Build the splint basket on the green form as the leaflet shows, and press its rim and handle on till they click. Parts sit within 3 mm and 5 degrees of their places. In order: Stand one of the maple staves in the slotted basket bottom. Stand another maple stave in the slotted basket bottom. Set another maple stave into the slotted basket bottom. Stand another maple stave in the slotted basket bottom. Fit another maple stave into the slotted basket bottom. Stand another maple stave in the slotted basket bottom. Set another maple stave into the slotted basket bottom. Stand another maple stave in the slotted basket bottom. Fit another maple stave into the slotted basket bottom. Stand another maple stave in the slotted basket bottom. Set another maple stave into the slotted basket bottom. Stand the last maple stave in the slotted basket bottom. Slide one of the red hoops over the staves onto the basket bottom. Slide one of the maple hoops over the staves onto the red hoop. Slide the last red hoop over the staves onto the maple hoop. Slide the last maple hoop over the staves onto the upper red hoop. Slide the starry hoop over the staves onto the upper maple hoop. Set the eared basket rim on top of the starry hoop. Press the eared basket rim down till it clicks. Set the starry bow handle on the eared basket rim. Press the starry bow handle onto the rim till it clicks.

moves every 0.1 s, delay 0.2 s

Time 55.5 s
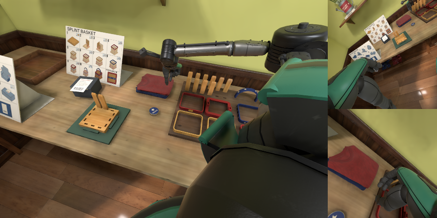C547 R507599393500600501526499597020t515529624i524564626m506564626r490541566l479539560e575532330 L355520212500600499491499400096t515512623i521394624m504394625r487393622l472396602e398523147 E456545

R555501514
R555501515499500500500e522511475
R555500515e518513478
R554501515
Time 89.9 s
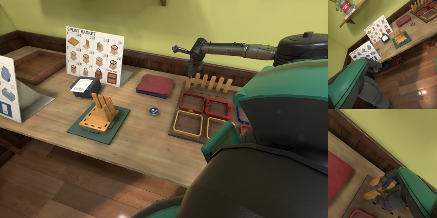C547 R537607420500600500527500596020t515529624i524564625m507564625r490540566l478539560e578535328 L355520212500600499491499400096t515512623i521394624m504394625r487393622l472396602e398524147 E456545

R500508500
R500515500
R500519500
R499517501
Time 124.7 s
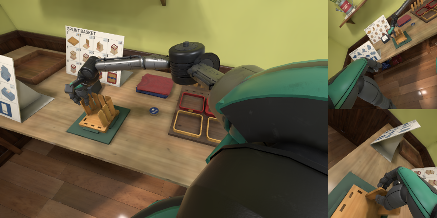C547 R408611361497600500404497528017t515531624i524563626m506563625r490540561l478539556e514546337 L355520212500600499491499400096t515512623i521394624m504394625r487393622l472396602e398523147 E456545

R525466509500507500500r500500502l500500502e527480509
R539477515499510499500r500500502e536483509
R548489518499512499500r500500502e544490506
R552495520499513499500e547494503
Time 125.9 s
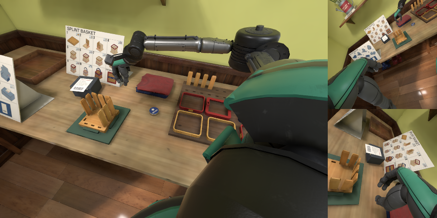C547 R455593379497600501425497566020t515529624i524564626m506564625r490540566l479539559e556536339 L355520212500600499491499400096t515512623i521394624m504394625r487393622l472396602e398523147 E456545

R551496519499513499500
R551498519499514499500
R551499520500514499500
R552500520500514500500
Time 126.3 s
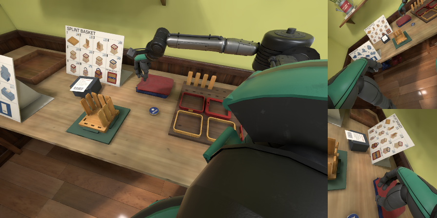C547 R476591387497600501440498580020t515529624i524564626m506564625r490540566l479539559e570535333 L355520212500600499491499400096t515512623i521394624m504394625r487393622l472396602e398523147 E456545

R552501520500514500500
R552503519499514499500
R551504519499514499500
R551505519500513499500
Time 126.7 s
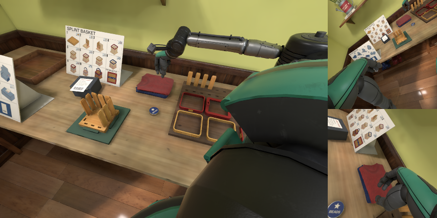C547 R498591396498600501457498590020t515529624i524564626m506564625r490540566l479539559e581534326 L355520212500600499491499400096t515512623i521394624m504394625r487393622l472396602e398523147 E456545

R551505520500513499500
R551506520500514500500e511501489
R551507520500514500500e509503491 Le499501500
R552508519500514499500
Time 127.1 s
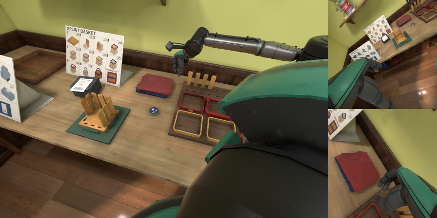C547 R520593404499600500476499597020t515529624i524564626m506564625r490540566l479539559e587533320 L355520212500600499491499400096t515512623i521394624m504394625r487393622l472396602e398523147 E456545

R551505519500514499500
R551508518500513499500
R551506519500513500500
R551506520500514500500
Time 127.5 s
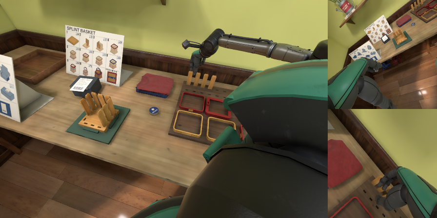C547 R541596412499600500496500600020t515529624i524564626m506564625r490540566l479539559e590533317 L355519212500600499491499400096t515512623i521394624m504394625r487393622l472396602e398523147 E456545

R550507519500514499500
R547510518500513499500
R541513516500511499500
R527517510500507499500
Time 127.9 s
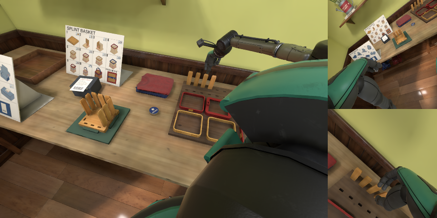C547 R562599420499600500516500599020t515529624i524564626m506564625r490540566l479539559e589533318 L355519212500600499491499400096t515512623i521394624m504394625r487393622l472396602e398523147 E456545

R513518505501503499500
R504511502
hold
hold
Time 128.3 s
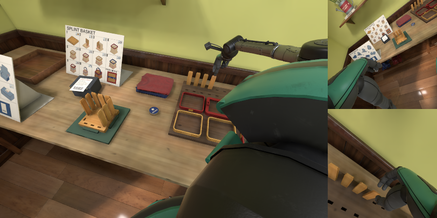C547 R575606425500600500526500596020t515529624i524564626m506564625r490540566l479539559e586534321 L355519212500600499491499400096t515512623i521394624m504394625r487393622l472396602e398523147 E456545

hold
hold
R500507500
R500515499
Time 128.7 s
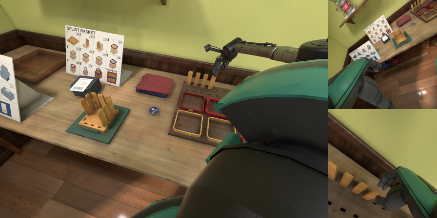C547 R575607425500600500526500596020t515529624i524564626m506564625r490540566l479539559e586534321 L355519212500600499491499400096t515512623i521394624m504394625r487393622l472396602e398523147 E456545

R500519499
R501517499
R500511500
hold
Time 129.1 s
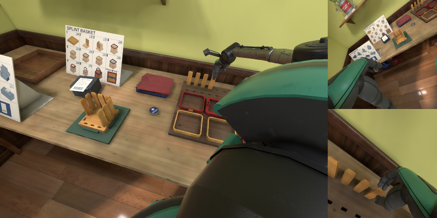C547 R575613425500600500526500596020t515529624i524564626m506564625r490540566l479539559e585535322 L355519212500600499491499400096t515512623i521394624m504394625r487393622l472396602e398523147 E456545

hold
Rt500503500i500496500m500497500
Rt500505500i500494500m500495500
Rt500505500i500494500m500495500
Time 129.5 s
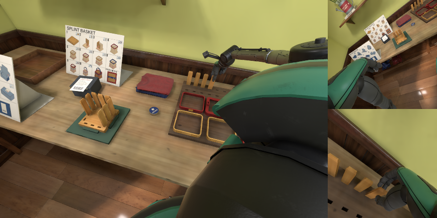C547 R575615425500600500526500596020t515529624i524564626m506564625r490540566l479539559e584536323 L355519212500600499491499400096t515512623i521394624m504394625r487393622l472396602e398523147 E456545

Rt500505500i500493500m500494500
Rt500504500i500493500m500494500
Rt500505500i500493500m500494500
Rt500502499i500497499m500499499
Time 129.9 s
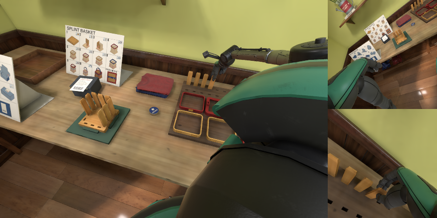C547 R575614425500600500526500596007t515535625i524556626m506557626r490540566l479539559e584536323 L355519212500600499491499400096t515512623i521394624m504394625r487393622l472396602e398523147 E456545

Rt501509497i499495498m500497498r500500499l500500499
Rt502516494i498493496m499494496r500500497l501500497
Rt502519493i497491496m499492496
R500498500r500500497l501501497
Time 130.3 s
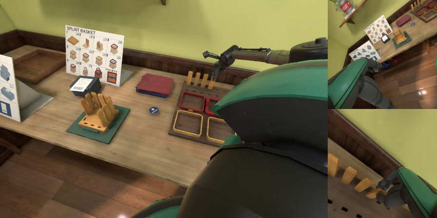C547 R575614425500600500526500596004t515535624i524554626m507555625r490540565l478539559e584535323 L355519212500600499491499400096t515512623i521394624m504394625r487393622l472396602e398523147 E456545

R500491500r500500497l501501497
R500481498i498490496
R498470492r500500497l500500498
R494464484
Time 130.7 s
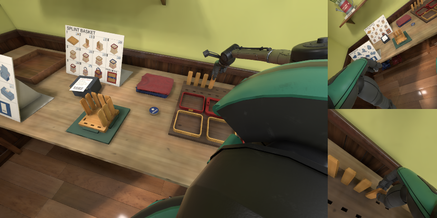C547 R575612425500600500526500596003t515537624i523554626m506555625r490540561l479540555e585535322 L355519212500600499491499400096t515512623i521394624m504394625r487393622l472396602e398523147 E456545

R483469474500497501500r500501497l500500498e522496477
R472480466499493501500e521498475
R461491465499490501500e515501481
R454497468500488500500r499501499l500501499
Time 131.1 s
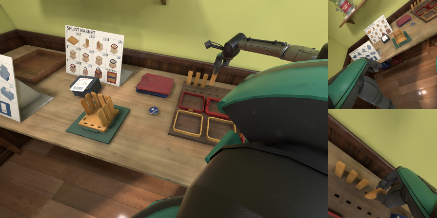C547 R570599417500600501524499597003t515537624i524554626m506555625r491541558l479540553e592532315 L355519212500600499491499400096t515512623i521394624m504394625r487393622l472396602e398523147 E456545

R451502469500487500500
R451501470499486501500
R452501470499486501500r500501499l500501499
R452501470500487500500
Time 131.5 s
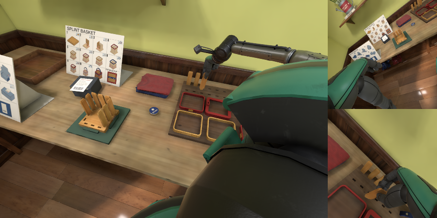C547 R552598404500600501507499600003t515537624i524554626m506555625r490542557l479541551e596532308 L355520212500600499491499400096t515512623i521394624m504394625r487393622l472396602e398523147 E456545

R452501469500487501500
R452501470499487501500e497502505
R452501470499487501500e496505507
R452500470500486500500
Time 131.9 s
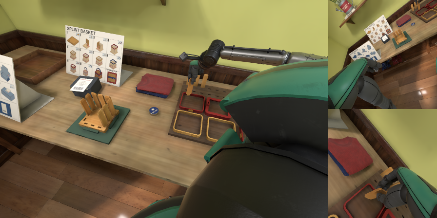C547 R532598391499600501488499599003t515537624i524554626m506555625r490542556l478542551e597532308 L355519212500600499491499400096t515512623i521394624m504394625r487393622l472396602e398523147 E456545

R452500470500486500500
R452501470500487501500
R452500470500487501500
R453500470500487501500
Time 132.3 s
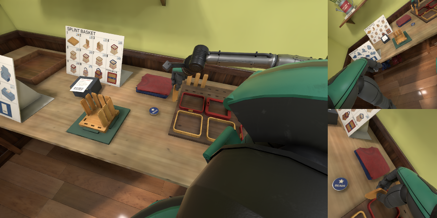C547 R511599378499600501469499595003t515537624i524554626m506555625r490542556l478542551e594533312 L355520212500600499491499400096t515512623i521394624m504394625r487393622l472396602e398523147 E456545

R453500470500487500500
R452500470500487500500
R452500470500487501500
R452500471500487501500
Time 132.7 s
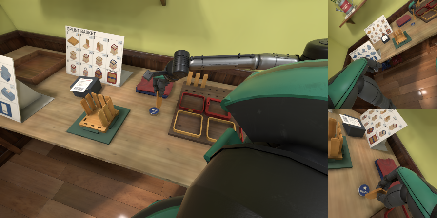C547 R491599365498600501451498587003t515537624i524554626m506555625r490542556l478542551e587534320 L355520212500600499491499400096t515512623i521394624m504394625r487393622l472396602e398523147 E456545

R452500470500486501500
R453500470500486500500
R453501470500487500500e463503521
R452500471500487501500e459502519
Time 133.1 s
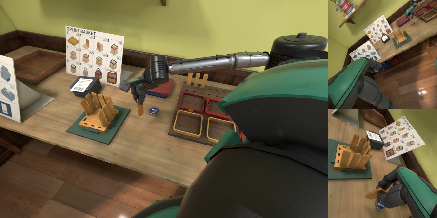C547 R471599353498600501435498576003t515537624i524554626m506555625r490542556l478542551e575536330 L355520212500600499491499400096t515512623i521394624m504394625r487393622l472396602e398523147 E456545

R451500472501487501500e457502517
R451500473500487501500e455502514
R450500477500486501500
R448499481500486501500
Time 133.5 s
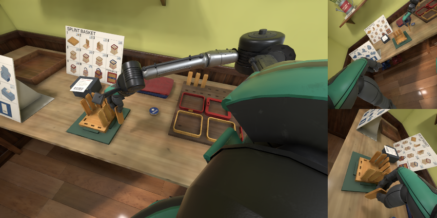C547 R451600341497600501422497563003t515537624i524554626m506555625r490542556l478542551e558537338 L355520212500600499491499400096t515512623i521394624m504394625r487393622l472396602e398523147 E456545

R446500487501486500500
R445501494501486501500
R445500504500486501500e453500498
R448500513500487501500e457497496
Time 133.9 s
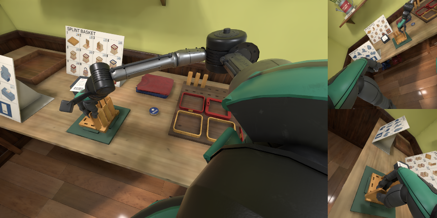C547 R429600334497600501411497545003t515537624i524554626m506555625r490542556l478542551e538539342 L355520212500600499491499400096t515512623i521394624m504394625r487393622l472396602e398523147 E456545

R457501522500490501500
R469504527501493501500
R482506531501496501500
R492508532500498501500
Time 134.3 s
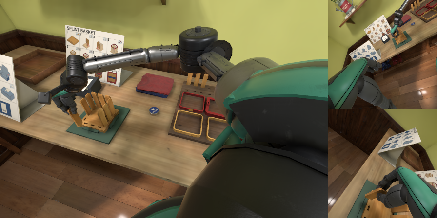C547 R409600339497600500405497530003t515537624i524554626m506555625r490542556l478542551e520538340 L355519212500600499491499400096t515512623i521394624m504394625r487393622l472396602e398523147 E456545

R498511528
R499513521
R500509512
R500503504
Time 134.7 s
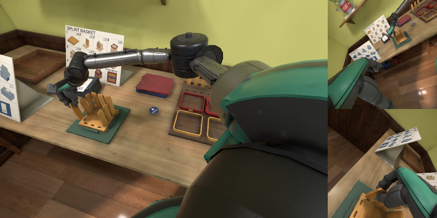C547 R405604350496600500404497527003t515537624i524554626m506555625r490542556l478542551e514541338 L355519212500600499491499400096t515512623i521394624m504394625r487393622l472396602e398523147 E456545

hold
hold
hold
hold
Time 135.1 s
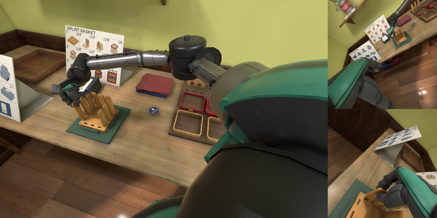C547 R405606352496600500404496527003t515537624i524554626m506555625r490542556l478542551e513542338 L355519212500600499491499400096t515512623i521394624m504394625r487393622l472396602e398523147 E456545

R500501500501501500500
R500503500501503499500
R500504500501504498500
R501505500501504498500
R501506500
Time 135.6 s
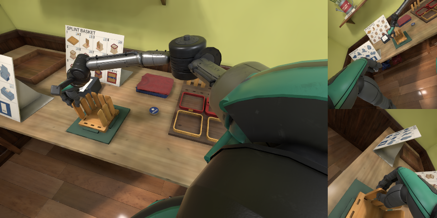C547 R405606352497600501404497528003t515537624i524554626m506555625r490542556l478542551e513542338 L355519212500600499491499400096t515512623i521394624m504394625r487393622l472396602e398523147 E456545

R500506500
R500506500
R500506499
R500506499t504517494r500501500
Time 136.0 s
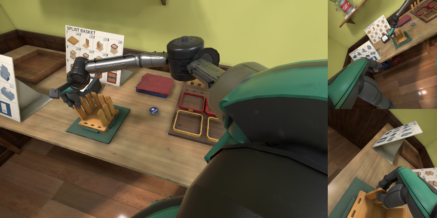C547 R405609353498600502405498532003t515537624i524554626m506555625r490542556l478542551e512543337 L355519212500600499491499400096t515512623i521394624m504394625r487393622l472396602e398523147 E456545

R500504500
hold
hold
Rt503517494
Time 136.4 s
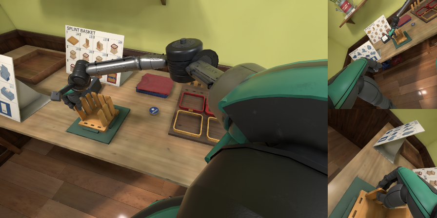C547 R405611352498600502405498532003t515537624i524554626m506555625r490543556l478542551e512544337 L355519212500600499491499400096t515512623i521394624m504394625r487393622l472396602e398523147 E456545

Rt501508498i499495499m500496499
Rt500499500i500501500m500501500
hold
Rt500499500i500502500m500502500
Rt500498500i500502500m500502500
Rt500497500i500503500m500503500
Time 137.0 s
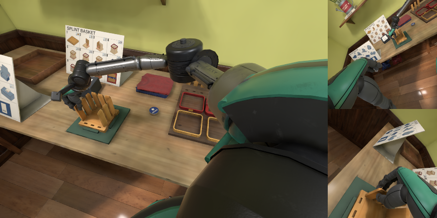C547 R405611352498600502405498532006t515535624i524556626m506556625r490543556l478542551e512544337 L355519212500600499491499400096t515512623i521394624m504394625r487393622l472396602e398523147 E456545

Rt500496500i500506500m500505500r500500503l500499501
Rt500498500r500497506l500498505
Rr500499504l500499504
Rt500501500i500500499m500499500r500498505l501499506
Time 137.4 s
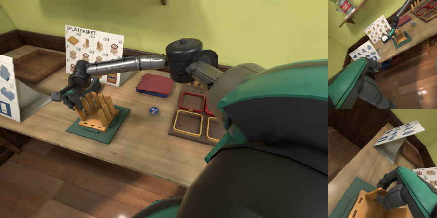C547 R405611352498600502405498532014t515531624i524560626m506561625r490543558l478541551e512544337 L355519212500600499491499400096t515512623i521394624m504394625r487393622l472396602e398523147 E456545

R500492500t500498500i500502499m500502500r500499505
R500480500r500498503l501499504e502488502
R508470504500503500500r500500502l500500502
R520466509500506500500
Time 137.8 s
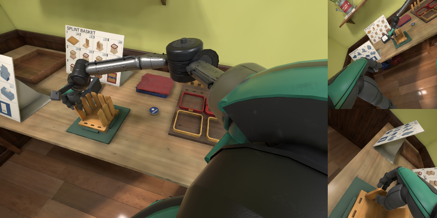C547 R405609352498600502405498532017t515530624i524563625m506563625r490540565l479539558e512544337 L355519212500600499491499400096t515512623i521394624m504394625r487393622l472396602e398523147 E456545

R535474516500509500500
R545487521500512500500
R551498524499514499500e543494506
R552502525499514499500e543495503
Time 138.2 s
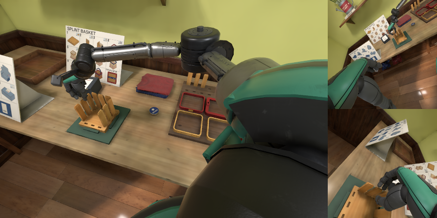C547 R415598357498600502409497541020t514529624i524564625m506564626r490540566l479539559e520538340 L355520212500600499491499400096t515512623i521394624m504394625r487393622l472396602e398523147 E456545

R551501525499514500500e543496500
R551501524500514500500
R552501524500514499500
R552502524499514499500
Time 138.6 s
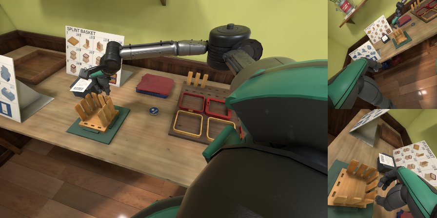C547 R436598368498600502419498559020t514529624i524564625m506564626r490540566l479539560e539536342 L355520212500600499491499400096t515512623i521394624m504394625r487393622l472396602e398524147 E456545

R551501524499514500500
R551501524500514500500
R551501524500514499500
R552501525500514499500
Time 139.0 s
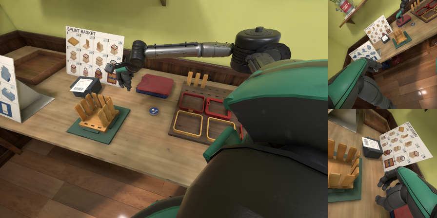C547 R458599378499600501433498574020t514529624i524564625m506564626r490540566l479539560e555536339 L355520212500600499491499400096t515512623i521394624m504394625r487393622l472396602e398524147 E456545

R552501524499514500500
R552501524499514500500
R551500524500514500500
R551501525500514499500
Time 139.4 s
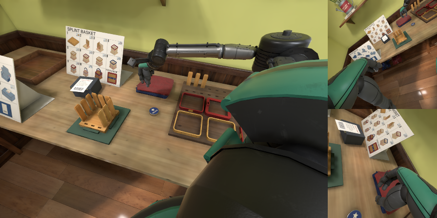C547 R480600388499600501449499586020t514529624i524564625m506564626r490540566l479539560e569536334 L355520212500600499491499400096t515512623i521394624m504394625r487393622l472396602e398524147 E456545

R551501525500514500500
R551501524500514500500
R552500524500514500500
R551500524500514499500
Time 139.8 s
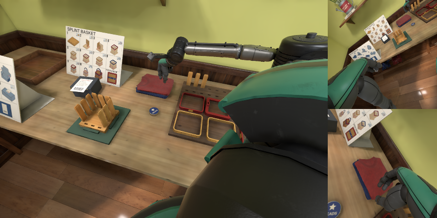C547 R501600399499600501468499595020t514529624i524564625m506564626r490540566l479539560e578535328 L355520212500600499491499400096t515512623i521394624m504394625r487393622l472396602e398524147 E456545

R551501525500515499500
R551501524500515500500
R552501524500514500500
R552500524500514500500
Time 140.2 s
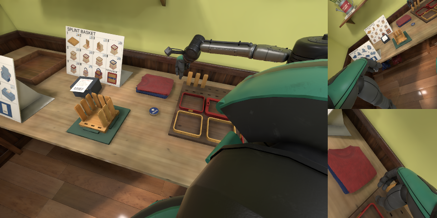C547 R523601409500600500489500599020t514529624i524564625m506564626r490540566l479539560e583534324 L355520212500600499491499400096t515512623i521394624m504394625r487393622l472396602e398524147 E456545

R551501524500514500500
R551501524500514500500
R550502524500514499500
R548504523500513499500
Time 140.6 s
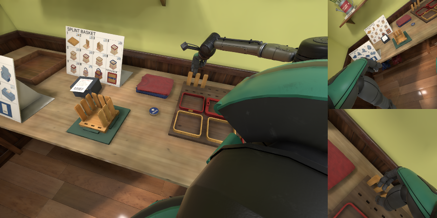C547 R544601419499600500509500600020t514529624i524564625m506564626r490540566l479539560e585534322 L355520212500600499491499400096t515512623i521394624m504394625r487393622l472396602e398524147 E456545

R537510518500510499500
R523516511500506500500
R509515505501503500500
R503508501
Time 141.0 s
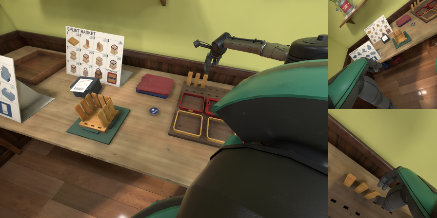C547 R562604428500600499525501597020t514529624i524564625m506564626r490540566l479539560e582535324 L355520212500600499491499400096t515512623i521394624m504394625r487393622l472396602e398524147 E456545

hold
hold
hold
hold
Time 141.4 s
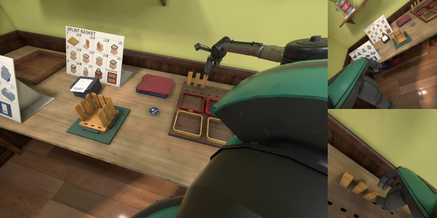C547 R563607428500600500527500596020t514529624i524564625m506564626r490540566l479539560e581536325 L355520212500600499491499400096t515512623i521394624m504394625r487393622l472396602e398524147 E456545

R500508500
R500515500
R500519500500499500500
R500517500
R500511499
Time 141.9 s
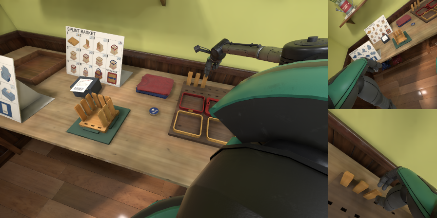C547 R563610428500600500527500596020t514529624i524564625m506564626r490540566l479539560e580536326 L355520212500600499491499400096t515512623i521394624m504394625r487393622l472396602e398524147 E456545

hold
R500500500
Rt501504500i500498500m500497500
Rt501506500i500496500m500494500
